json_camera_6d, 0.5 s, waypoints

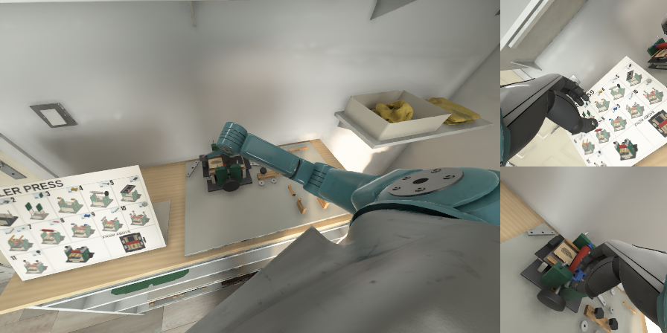R -90 -14 651, -1 67 74, -25 -72 65, 22, tips 15 29 124, 24 66 125, 7 67 125. L -484 154 292, -9 26 96, 17 96 -24, 40, tips 15 -19 124, 24 -75 125, 6 -74 125. Base. Head -36 47. Camera 1503, 0 -68 -73
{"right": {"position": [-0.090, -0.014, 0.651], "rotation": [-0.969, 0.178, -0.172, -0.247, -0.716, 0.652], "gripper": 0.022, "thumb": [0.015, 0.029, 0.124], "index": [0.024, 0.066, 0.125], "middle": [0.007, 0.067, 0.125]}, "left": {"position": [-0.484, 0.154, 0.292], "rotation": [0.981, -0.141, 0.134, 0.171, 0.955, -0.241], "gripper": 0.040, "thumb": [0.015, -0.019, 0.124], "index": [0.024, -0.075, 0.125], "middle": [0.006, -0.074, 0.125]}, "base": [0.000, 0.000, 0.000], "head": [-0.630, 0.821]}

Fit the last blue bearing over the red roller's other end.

{"right": {"position": [-0.090, -0.014, 0.651], "rotation": [-0.969, 0.177, -0.171, -0.246, -0.717, 0.652], "gripper": 0.008, "thumb": [0.017, 0.046, 0.119], "index": [0.023, 0.056, 0.123], "middle": [0.006, 0.059, 0.122]}, "left": {"position": [-0.484, 0.154, 0.292], "rotation": [0.981, -0.141, 0.134, 0.171, 0.955, -0.242], "gripper": 0.039, "thumb": [0.015, -0.019, 0.125], "index": [0.024, -0.075, 0.126], "middle": [0.007, -0.074, 0.125]}, "base": [0.000, 0.000, 0.001], "head": [-0.629, 0.821]}
